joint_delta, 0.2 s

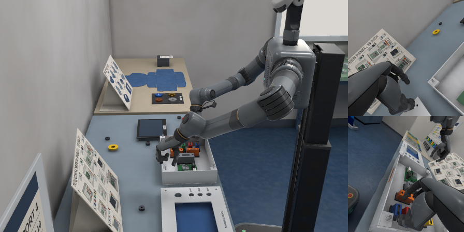R joints 22 44 -50 113 64 -58 -33, 436 -46 74, 0 0 -100, 8 100 0, 22, tips 16 20 123, 26 73 125, 6 44 68, -13 41 61. L joints 35 91 -71 120 28 -36 76, 524 331 152, -1 0 -100, -100 -1 1, 21, tips 16 -20 123, 26 -72 125, 6 -44 74, -13 -40 66. Torso joints 760. Base. Camera 309 1587 928, 13 -90 -41, -99 -15 1

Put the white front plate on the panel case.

R508512513527510480519501t500500500i500499500m500500506r500499505 L500500500500500500500499t500500500i500500499m500500500r500500500 B500500500
